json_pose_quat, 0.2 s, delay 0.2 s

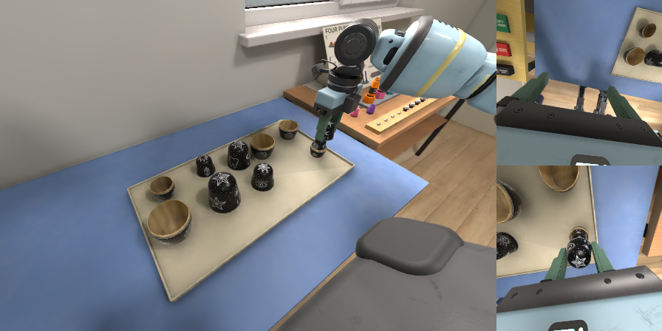R 499 -461 91, -1 0 -100, 8 -100 0, 44. L 445 222 325, 0 0 -100, 0 -100 0, 110. Base. Head -34 45. Camera 256 -45 397, 59 -39 -71, -56 -83 0
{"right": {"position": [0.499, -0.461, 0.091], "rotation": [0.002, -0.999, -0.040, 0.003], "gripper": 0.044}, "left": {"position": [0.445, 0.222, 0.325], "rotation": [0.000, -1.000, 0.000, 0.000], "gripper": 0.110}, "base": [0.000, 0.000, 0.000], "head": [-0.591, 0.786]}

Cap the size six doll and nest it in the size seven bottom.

{"right": {"position": [0.505, -0.461, 0.091], "rotation": [0.001, -0.999, -0.040, -0.001], "gripper": 0.033}, "left": {"position": [0.445, 0.221, 0.325]}}
